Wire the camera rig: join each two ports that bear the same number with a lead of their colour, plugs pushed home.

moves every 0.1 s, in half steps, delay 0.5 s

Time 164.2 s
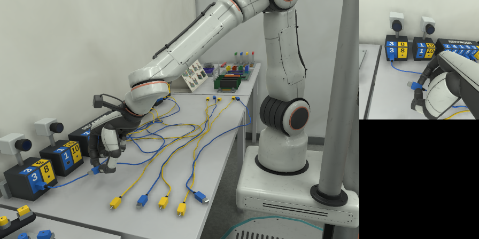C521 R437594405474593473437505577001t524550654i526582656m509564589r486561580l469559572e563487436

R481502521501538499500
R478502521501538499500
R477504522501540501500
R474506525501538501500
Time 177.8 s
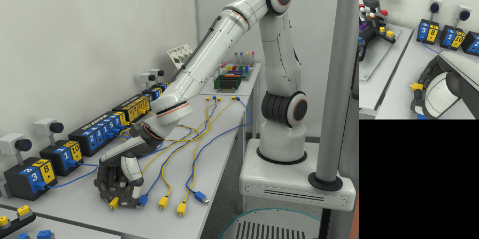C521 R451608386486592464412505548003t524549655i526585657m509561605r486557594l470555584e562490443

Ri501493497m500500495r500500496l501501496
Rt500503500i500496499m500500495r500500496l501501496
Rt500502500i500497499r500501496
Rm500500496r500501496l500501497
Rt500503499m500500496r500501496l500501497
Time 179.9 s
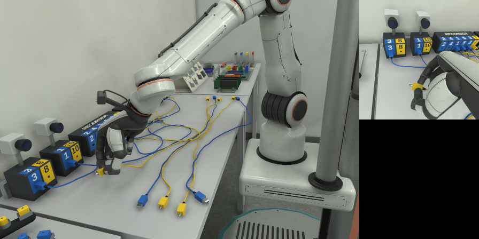C521 R442593401473591468443512581001t525551654i526582657m509564589r486561580l469559572e563489445

R482500535497536497500
R481500536496536499500
R481498536496536499500
R481500536496536499500
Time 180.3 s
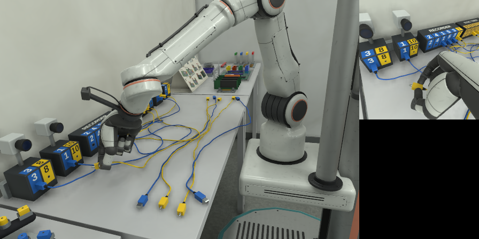C521 R437593410466590473467516593001t525551654i526582657m509564589r486561580l469559572e557491443

R479502535496536499500
R474504538494536497500
R468506539494536497500
R460512539497536497500
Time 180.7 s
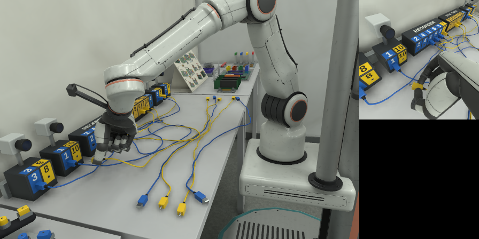C521 R432593418461590480495520598001t525551654i526582657m509564589r486561580l469559572e551494441

R455518535497532497500
R456522531497524500500
R463520523499516501500
R478512513499508501500
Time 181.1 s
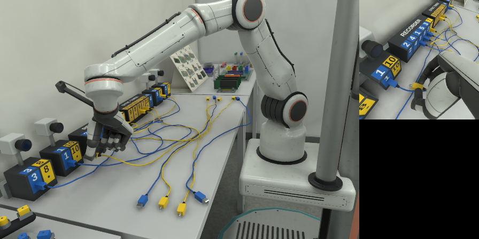C521 R427594426458590487522523595001t525551654i526582657m509564589r486561580l469559572e542498439

hold
Rt501509496i502489494m500500499l500501500
Rt500505498i501493496r499501499l500501499
Rt501504499i501494497
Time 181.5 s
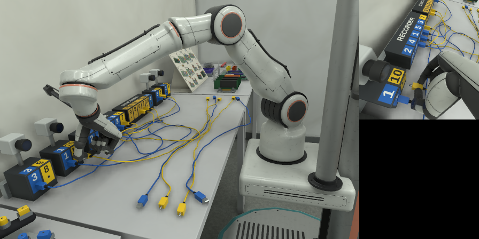C521 R417598433458591494542525587001t525551654i526582657m509564589r486561580l469559572e529506438

hold
hold
R503496500t500505498
hold
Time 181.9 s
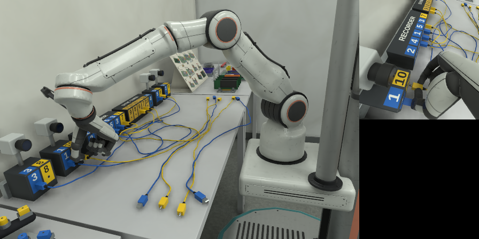C521 R415599434458590495544525586001t525551654i526582657m509564589r486561580l469560572e526509438

hold
hold
R502498504
R499498504501498499500
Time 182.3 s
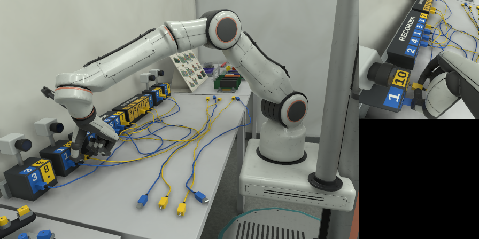C521 R415599434457590495544525586002t525550655i526582656m509564589r485561579l469560572e526509438

R499498504
R497498503
R495498503
R493498505
hold
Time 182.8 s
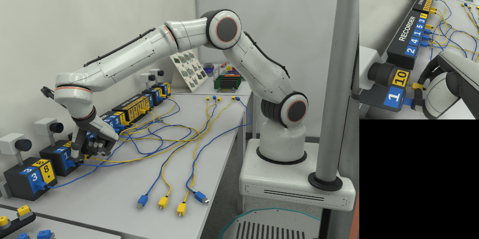C521 R415599434457590495544525586002t525550654i526582656m509564589r485561579l469560572e526509438

hold
Rt501507497i501492496l501499501
Rt501508497i501491496
Rt501511496i502488494m500500501r500500501
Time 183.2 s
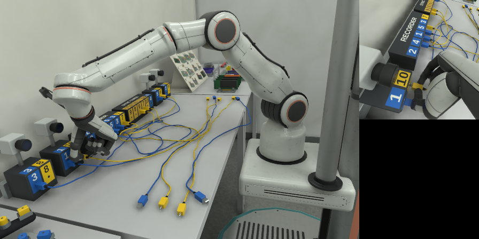C521 R414599434458591495543524587002t524550654i526582656m509564589r485561579l469560572e525510438

R499498501500502500500t503518492i504482490m500499502
R496498502500506500500t504523489i505478486m500500501
R495498503
R496498504t504523488i502477485r500500499
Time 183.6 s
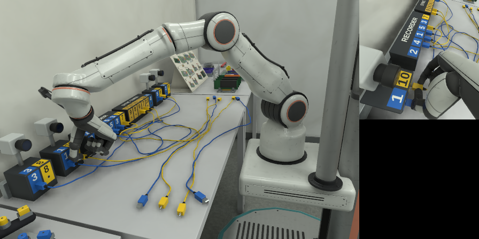C521 R413599435458591495543524587002t524550654i526582656m509564589r485561579l469560572e525510438

R493500505i505477486m500500499
R490500505t505523488
R490500505
R492500506
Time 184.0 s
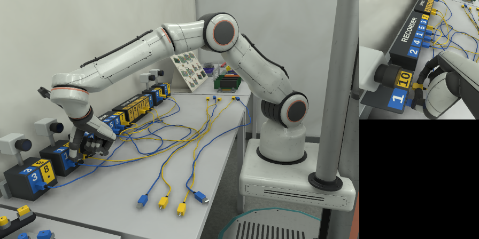C521 R413599435458591496545524586000t524552654i528582657m509564590r485561580l469559573e524511438

hold
hold
hold
R497498503t503512495i502487494
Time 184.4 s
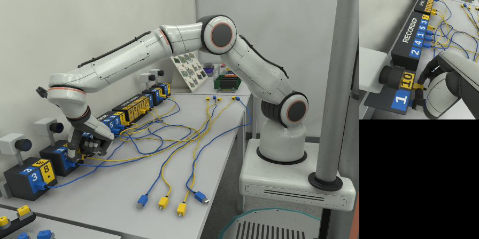C521 R411599435458591496545524586000t522551654i526582657m509564589r486561580l469559572e523512437

R501498501500500500500t501500500i500499500
Rt500499500i500501500
R501498501t500498500i500502500
Rt500498500i500502500
Rt500497500i499502500
Rt500496500i499503500
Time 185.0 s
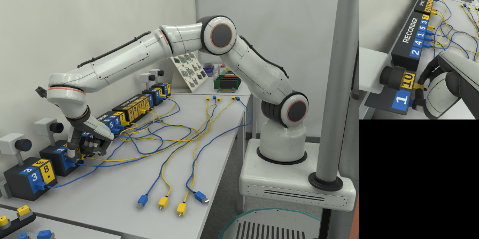C521 R411599435458591496546524586000t522551654i525582657m509564589r486561580l469559572e523512437

hold
Rt500497500i500501499
hold
hold
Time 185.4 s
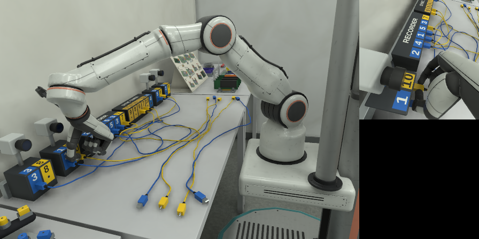C521 R411599435458591496546524586004t522549654i525585657m509564589r486561580l469559572e523512437

hold
R514480496r501500500l499500500
R528460496
R547444510500504500500t501501500m500499505r501498503l500499502
R561446533501510499500t502501500m500498510r499499505l502497507
R567462560501516496500m500497511r499496507l501498505
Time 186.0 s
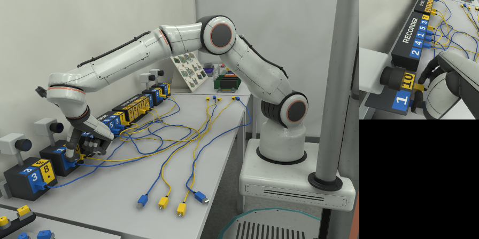C521 R411599435458591496546525586009t522546654i525587656m509564589r486561580l469559572e523512438

R568484580503520494500m500500509r499498509l502497505
R569498588504520493500m500500506l501498504
R567500590504520493500r500501505
R567500590504522493500m500500503r500500503l501500503
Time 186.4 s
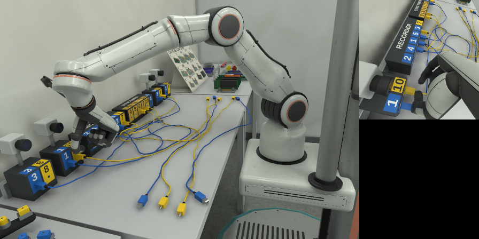C521 R419591436458591497547525585009t522545654i525587656m509563592r487560582l468558574e528507439

R566500591505522494500
R567498593505522494500l500501502
R567498590504522493500
R567500590504522493500l500501501
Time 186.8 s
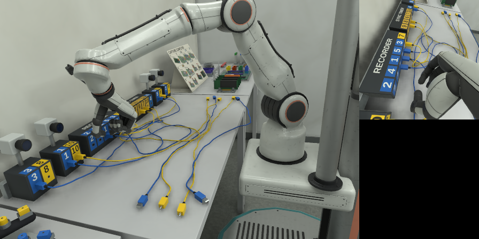C521 R433588453461592504559522578008t524546654i525587656m509561603r486557591l470554581e538499445

R567500593504522493500
R567500593505522494500
R566500591505522494500
R566500591504522496500
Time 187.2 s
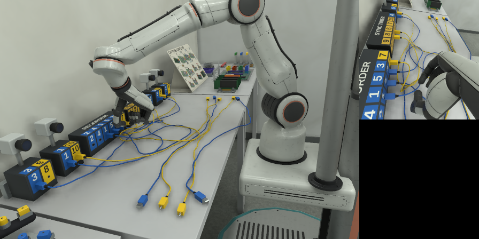C521 R447588473465593512570518569008t524546654i525588656m509561605r486557593l470555584e545494451

R566500591503522494500
R566500591504520493500
R566500591505520494500
R564500590505522494500
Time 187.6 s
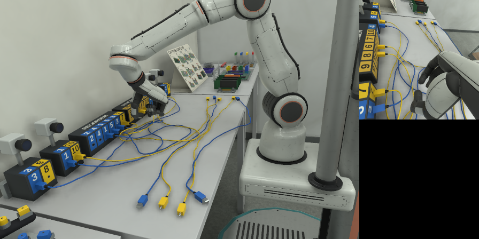C521 R461588492471594518581514558008t524546654i525588656m509561605r486557594l470555584e552492456

R566500591505522494500
R566500591505522494500
R566500591505522494500
R566500591504520493500
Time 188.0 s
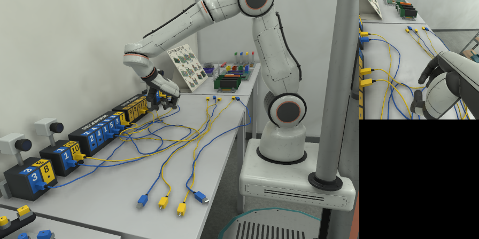C521 R475588512477594523589510545008t524546654i525588656m509561605r486557594l470556584e557490461

R566502591504520493500
R564500590505522494500
R566500591505522494500
R566502591505520494500
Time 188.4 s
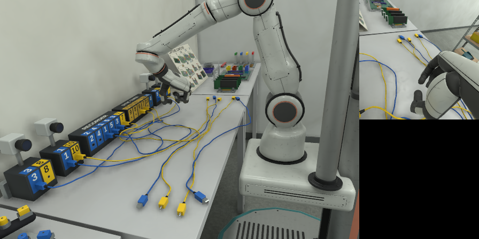C521 R489588531484594529595507531008t524546654i525588656m509561605r486557594l470556584e559490465

R566504591505520494500
R566510591505522494500
R564518587505522494500
R561530584505522494500
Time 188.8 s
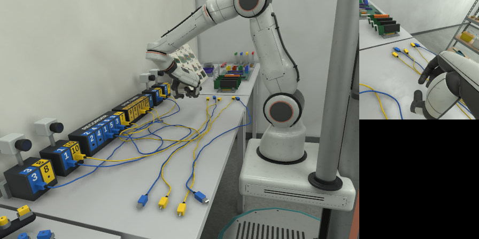C521 R503589551492594532599502517008t524546654i525588656m509561605r486557594l470556584e558491470

R558540576505520494500
R547542561504516496500
R534534544503512497500
R520518523504508498500
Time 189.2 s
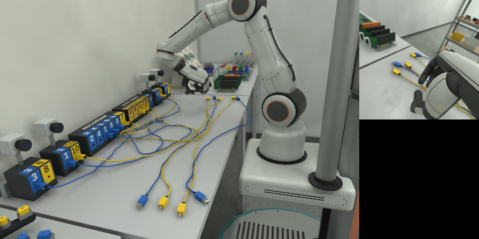C521 R517590570501594535600498502008t524546654i525588656m509561605r486557594l470556584e556493479

hold
hold
hold
hold
